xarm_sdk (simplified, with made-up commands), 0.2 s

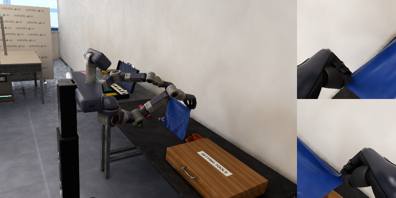R 702 -134 1178, 42 0 -91, 89 17 41, 0, tips 15 40 125, 21 51 126, 4 48 126, -13 47 121, -28 48 110. L 702 118 1179, 42 0 -91, -90 17 -41, 0, tips 13 -39 125, 19 -50 125, 4 -48 126, -13 -47 121, -27 -49 109. Base. Camera -288 -1385 1799, 43 83 -35, 90 -43 8
right.set_servo_cartesian([701.8, -134.2, 1178.1, 155.5, 4.2, 99.0])
right.set_gripper_position(0)
right.move_thumb(14.5, 40.5, 124.9)
right.move_index(21.2, 51.2, 125.9)
right.move_middle(4.1, 47.6, 125.7)
right.move_ring(-12.6, 47.0, 121.2)
right.move_little(-28.0, 48.4, 109.5)
left.set_servo_cartesian([702.0, 118.0, 1178.6, -155.6, 4.0, -98.9])
left.set_gripper_position(0)
left.move_thumb(13.4, -38.8, 125.2)
left.move_index(19.0, -49.8, 125.2)
left.move_middle(4.1, -47.7, 126.0)
left.move_ring(-13.0, -47.1, 121.4)
left.move_little(-27.2, -48.7, 109.1)
base.move(0.0, 0.0, 0.0)

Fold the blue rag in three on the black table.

right.set_servo_cartesian([717.9, -135.8, 1158.1, 155.5, 4.5, 98.8])
right.move_thumb(17.6, 62.9, 115.4)
right.move_index(19.6, 37.1, 119.9)
right.move_middle(4.7, 40.8, 122.2)
right.move_ring(-12.5, 47.2, 121.6)
right.move_little(-27.9, 48.4, 109.5)
left.set_servo_cartesian([718.3, 119.6, 1158.5, -155.2, 4.2, -99.4])
left.move_thumb(17.0, -63.0, 115.6)
left.move_index(19.3, -37.7, 121.1)
left.move_middle(4.7, -41.7, 123.0)
left.move_ring(-12.9, -47.8, 121.3)
left.move_little(-27.1, -48.7, 109.1)
base.move(0.0, 0.2, 0.0)
